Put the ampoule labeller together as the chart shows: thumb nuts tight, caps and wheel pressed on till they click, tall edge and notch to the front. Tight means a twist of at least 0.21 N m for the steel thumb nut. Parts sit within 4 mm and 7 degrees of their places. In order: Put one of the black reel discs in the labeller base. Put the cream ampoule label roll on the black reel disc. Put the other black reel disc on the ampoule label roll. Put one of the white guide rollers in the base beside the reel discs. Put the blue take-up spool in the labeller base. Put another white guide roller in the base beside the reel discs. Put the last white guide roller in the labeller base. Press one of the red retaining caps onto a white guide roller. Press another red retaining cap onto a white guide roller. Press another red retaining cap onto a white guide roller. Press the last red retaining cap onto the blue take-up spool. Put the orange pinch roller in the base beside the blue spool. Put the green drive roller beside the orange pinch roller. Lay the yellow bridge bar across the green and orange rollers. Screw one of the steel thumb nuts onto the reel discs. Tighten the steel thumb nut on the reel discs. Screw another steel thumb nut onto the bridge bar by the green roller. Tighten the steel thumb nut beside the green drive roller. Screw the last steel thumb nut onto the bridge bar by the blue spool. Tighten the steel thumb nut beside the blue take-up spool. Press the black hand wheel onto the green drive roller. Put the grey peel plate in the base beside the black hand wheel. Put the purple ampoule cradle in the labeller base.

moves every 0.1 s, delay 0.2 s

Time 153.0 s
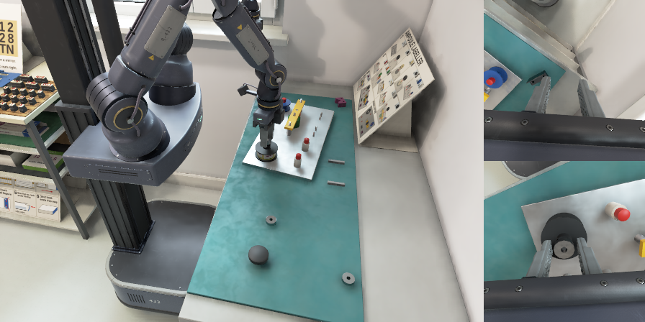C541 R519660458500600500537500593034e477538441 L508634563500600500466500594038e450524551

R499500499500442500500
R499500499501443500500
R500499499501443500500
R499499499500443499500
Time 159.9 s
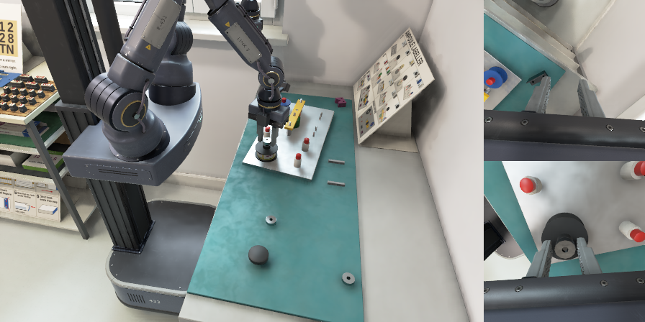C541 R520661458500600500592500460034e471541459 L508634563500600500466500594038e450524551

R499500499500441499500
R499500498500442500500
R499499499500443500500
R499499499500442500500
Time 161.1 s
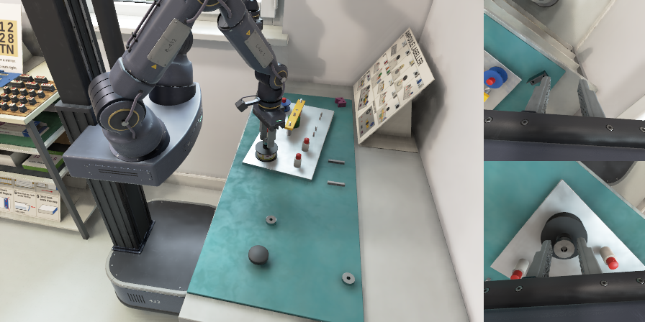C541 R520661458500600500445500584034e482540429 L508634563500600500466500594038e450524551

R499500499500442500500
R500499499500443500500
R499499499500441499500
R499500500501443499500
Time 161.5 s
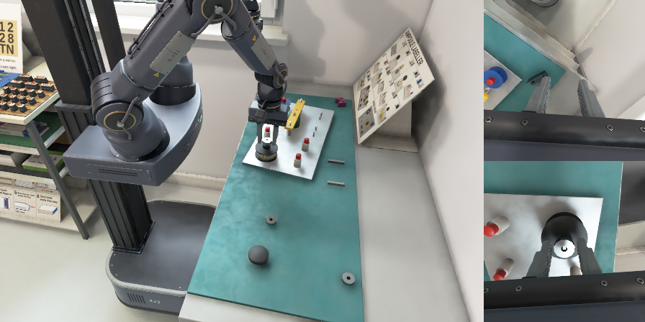C541 R520661458500600500401500514034e486543420 L508634563500600500466500594038e450524551

R499500500500442500500
R500499500500443500500
R500499500500441500500
R499500499500441499500
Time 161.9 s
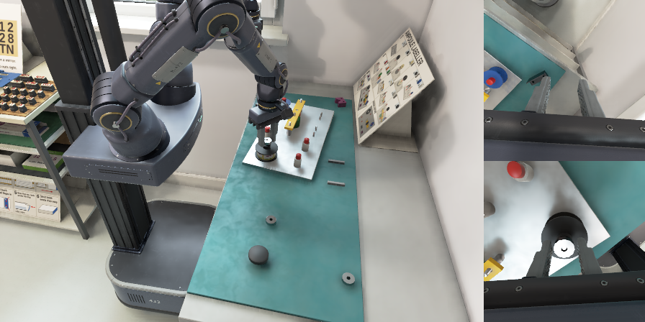C541 R520661458500600500425500434034e489547411 L508634563500600500466500594038e450524551

R499500500501443499500
R499499500501442500500
R499499500500443500500
R498500500500446499466
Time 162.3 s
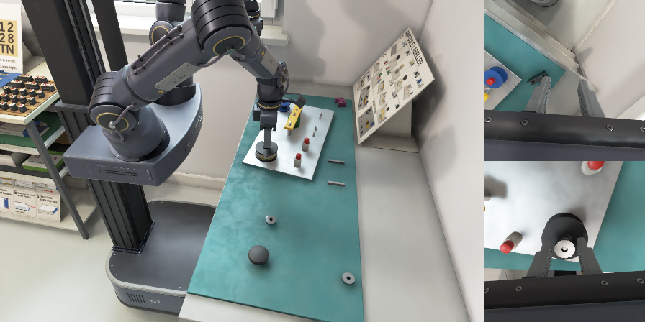C541 R520661458500600500502500400034e492552404 L508634563500600500466500594038e450524551

R498500500500466499500
R499500499500487500500
hold
R499499500
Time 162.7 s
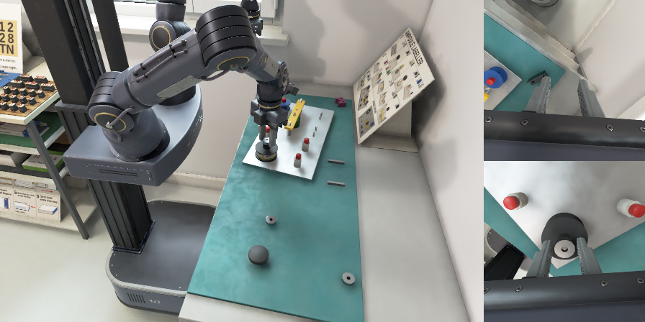C541 R520661458500600500566500425033e493557400 L508634563500600500466500594038e450524551

hold
R499499500500504500500
R499499500500524500500
R499499500500545500500
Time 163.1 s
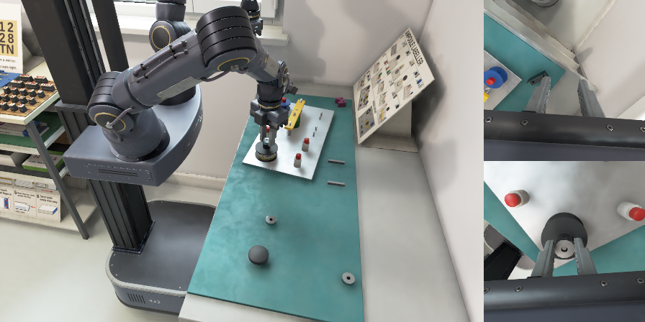C541 R520661458500600500567500426026e493557400 L508634563500600500466500594038e450524551

R499499499500556500500
R499500499500557500500
R499500499500559501500
R499500499500557501500
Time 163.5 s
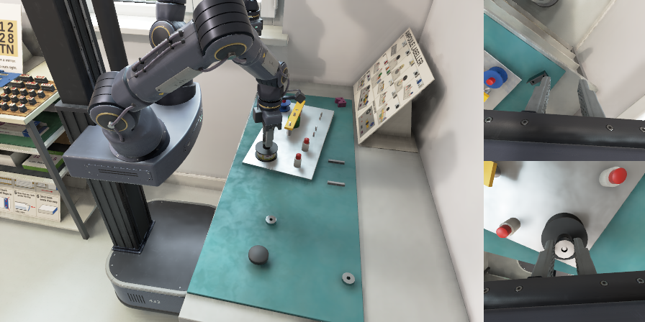C541 R520661458500600500508500400025e492553403 L508634563500600500466500594038e450524551

R499500499500558500500
R498500499500558500500
R498500500500558500500
R498500500500557500500
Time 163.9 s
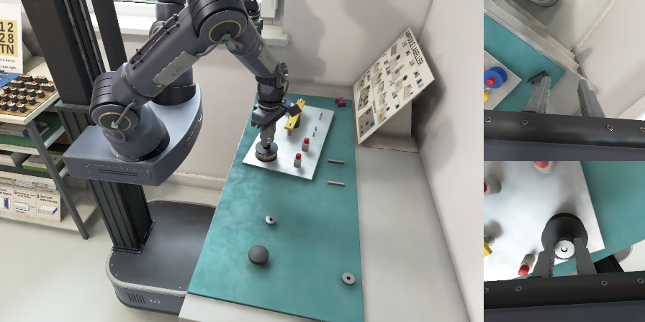C541 R520661458500600500430500428025e489548410 L508634563500600500466500594038e450524551

R498500500500559500500
R498500500500557501500
R498500500500559501500
R498500500500557500500
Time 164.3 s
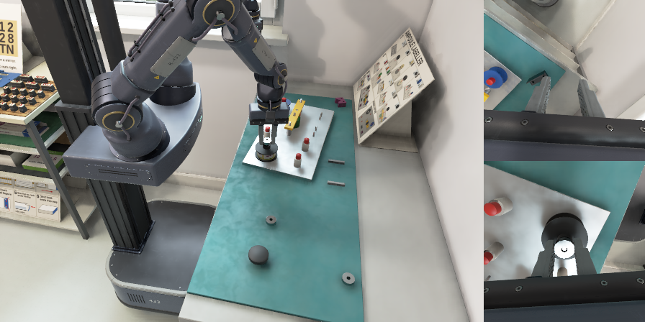C541 R520661458500600500400500506025e486543418 L508634563500600500466500594038e450524551

R498500500500559501500
R498500500500558501500
R498500500500557500500
R499500500500558500500
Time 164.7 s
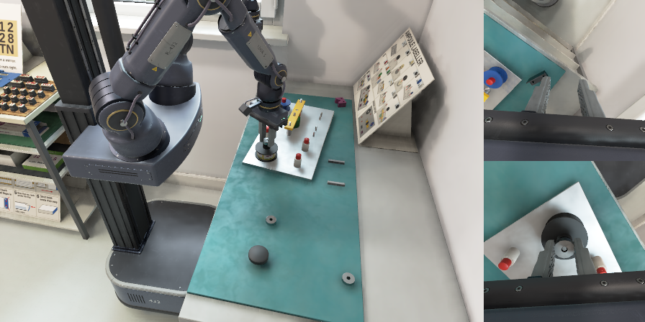C541 R520661458500600500439500579025e483540427 L508634563500600500466500594038e450524551

R499500501500558501500
R499500501500558501500
R499500500500557500500
R499500500500553500500
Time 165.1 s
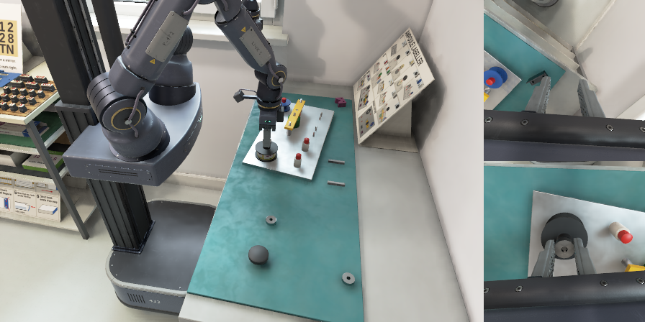C541 R520661458500600500520500598025e480538436 L508634563500600500466500594038e450524551

R499500500500534500500
R499500500500512500500
hold
hold
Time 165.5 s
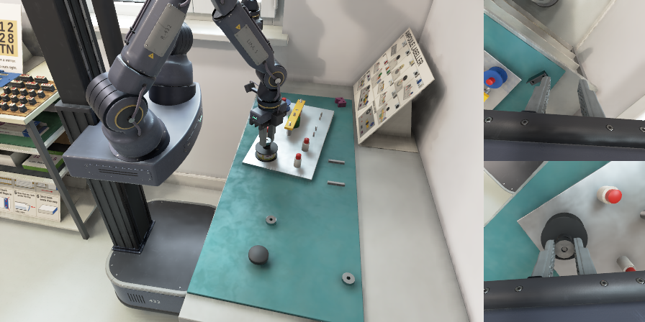C541 R520661458500600500573500568025e477538444 L508634563500600500466500594038e450524551

R499500500500524500500
R499500500500547500500
R499500500500557500500
R499501500500558500500
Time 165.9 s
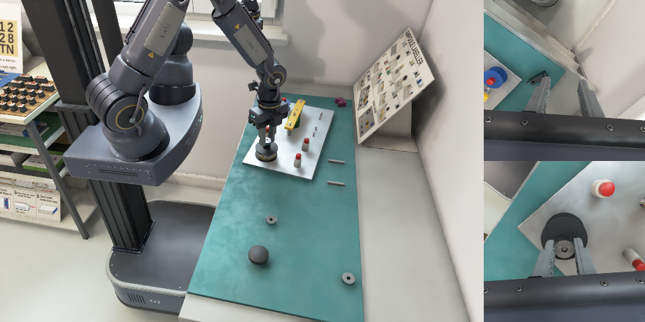C541 R520661458500600500587500549025e476538446 L508634563500600500466500594038e450524551

R499501500500558500500
R499501500500557500500
R499501500500557500500
R499501499500554501514
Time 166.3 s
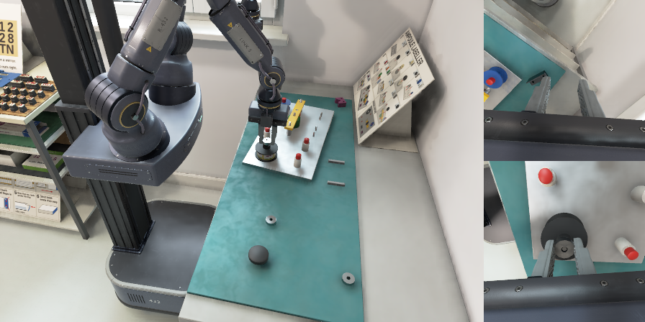C541 R520661458500600500594500467025e472540456 L508634563500600500466500594038e450524551

R499501500500534501509
hold
hold
hold
